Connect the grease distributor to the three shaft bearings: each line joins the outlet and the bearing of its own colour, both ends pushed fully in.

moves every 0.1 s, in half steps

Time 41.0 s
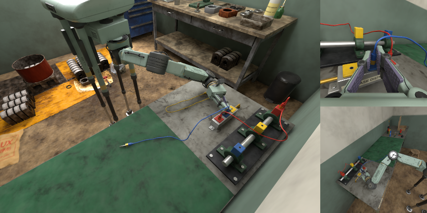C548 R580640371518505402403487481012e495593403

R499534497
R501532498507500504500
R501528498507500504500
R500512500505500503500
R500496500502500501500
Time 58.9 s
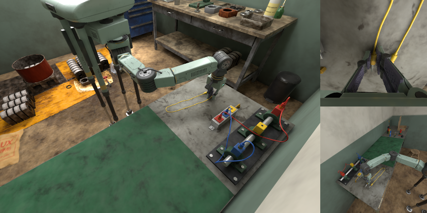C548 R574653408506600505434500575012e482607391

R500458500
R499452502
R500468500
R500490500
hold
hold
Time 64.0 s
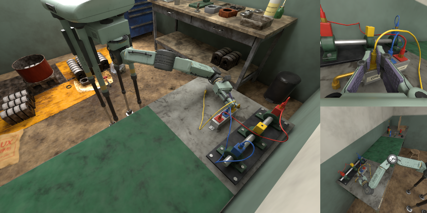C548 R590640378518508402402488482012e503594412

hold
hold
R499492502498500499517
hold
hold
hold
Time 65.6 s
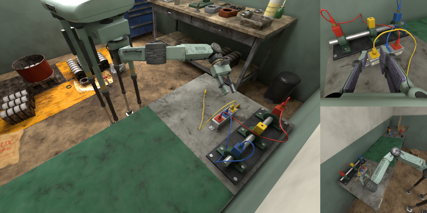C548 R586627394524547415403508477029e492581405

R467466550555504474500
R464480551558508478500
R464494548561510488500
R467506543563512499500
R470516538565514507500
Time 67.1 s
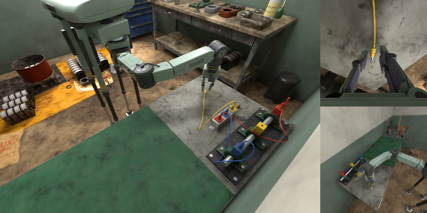C548 R567646419502600506404500527029e480601391

R501500498
hold
R500508500
R501522498
R501534498500502500500
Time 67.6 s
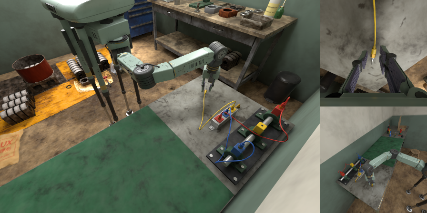C548 R567647419502600506404500527029e480602390

R501536498
R500530500
R500520500
R500514500
hold
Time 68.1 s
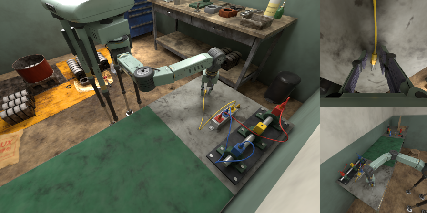C548 R567654419502600506404500528029e480605390

R500506500500500500470
hold
hold
hold
hold
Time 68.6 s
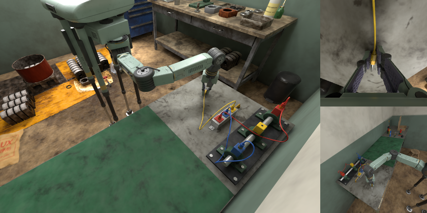C548 R567654419502600506404500528013e480605390

hold
hold
hold
R500498500
R500484500
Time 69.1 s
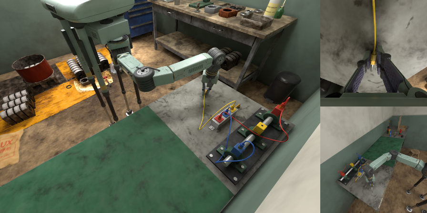C548 R567654419502600506404500528012e480605390

R500466500
R500454500
R500460500
R500478500
hold
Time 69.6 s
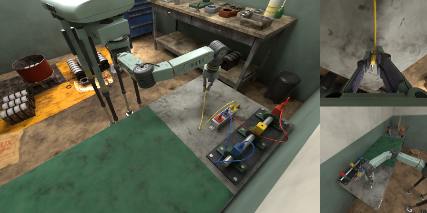C548 R567646419502600506404500528012e480600391

hold
R502480497499498497500
R505454489497494493500
R510430473488490482500
R516420458478488468500
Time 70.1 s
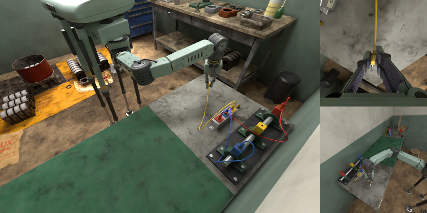C548 R569635415511599500403511522012e478596390

R522426445468486462500e453468484
R525436440462486460500
R529444435455488463500
R528452432452490468500
R532454430447492475500
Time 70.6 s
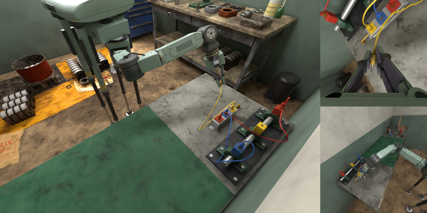C548 R576619397544584467411546499012e467587387

R534458424446494481500
R537460419446496491500
R541462412447498501500e527498513
R545466407453500512500e549504520
R547472399458504523500
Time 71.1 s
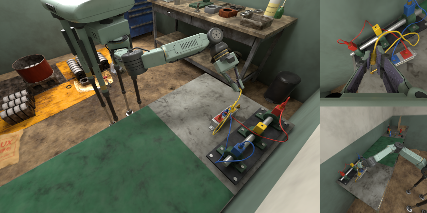C548 R587608374545561435411539475012e471583391

R547472399459506526500
R546480406456506526500
R539490416450506522500
R536498423443508517500
R532508433440510515500
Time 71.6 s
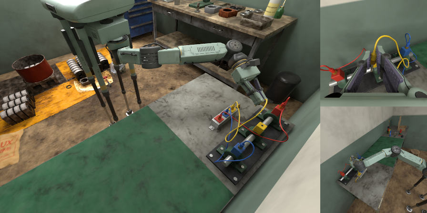C548 R598605351530534411405508471012e488583401

R530514441441512516500e566536541
R525524447452514519500e568548545
R521530457463512519500e563558542
R515534474480508513500
R506532487
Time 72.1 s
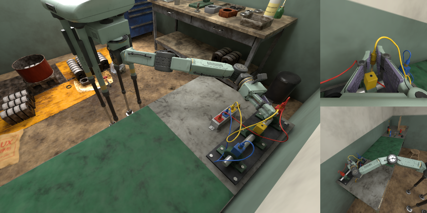C548 R604611340518505402403486481012e503596411

R499520497
hold
hold
hold
R497504501499500497500
R496510502501500496500
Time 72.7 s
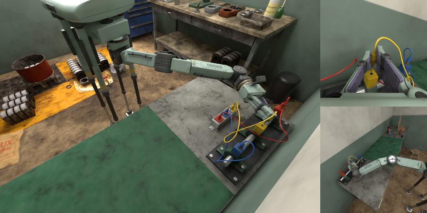C548 R604613340518505402403486481012e503597411

R497514501
R498514499
R498518499
R500524500
R500528500
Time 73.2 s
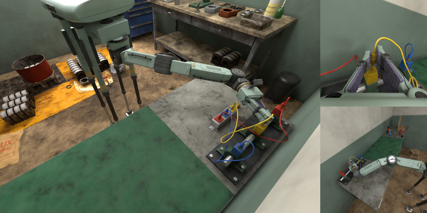C548 R603617340518505402403488481012e503599410

R500528500
R501534498503500502500
R501536498
R501544498508500503500
R501548498
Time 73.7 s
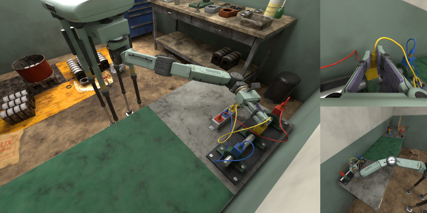C548 R603622340518505402402488481012e504602410

R501532498
R501530498
R501514498505500503500
R500500500502500501500
R500496500
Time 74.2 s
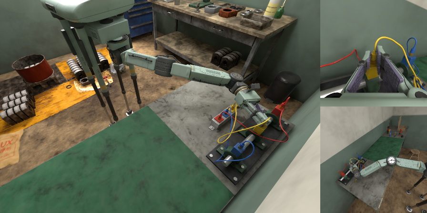C548 R603623340518505402403488481012e504602410

hold
hold
R500496500500500500517
hold
hold
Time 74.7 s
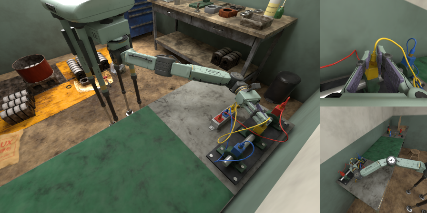C548 R603622340518505402403488481020e504601410

hold
hold
hold
R498496511
R493490529
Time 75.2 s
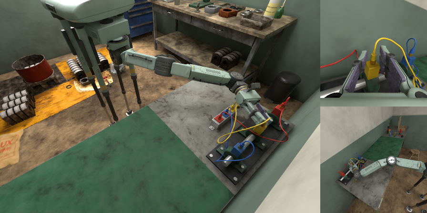C548 R603622340518505402403488481030e503601410

R482474553506500499500
R469454576517502499500
R459440581533502500530
R458434575549502501500
R460430565557504501500
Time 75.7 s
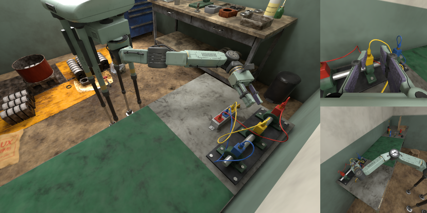C548 R594610359518527405402492479035e494585406

R464430558555504503500
R468426548547504502500e485468504
R472426535530504498500e491476506
R481440521516504498500
R491458511506504499500
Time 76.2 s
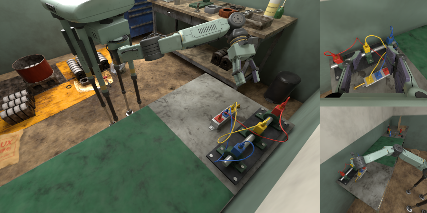C548 R587592370515557419402499481060e490575407

R498478503
R500492500
hold
hold
hold
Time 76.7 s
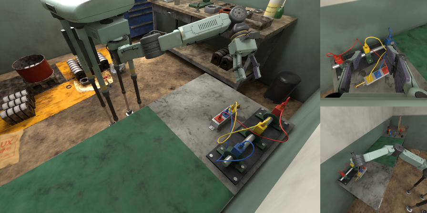C548 R586589370514558419402500482060e490574408

hold
hold
hold
hold
hold
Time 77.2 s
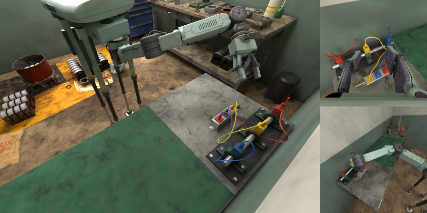C548 R586589370514557419402500482060e490574408

done
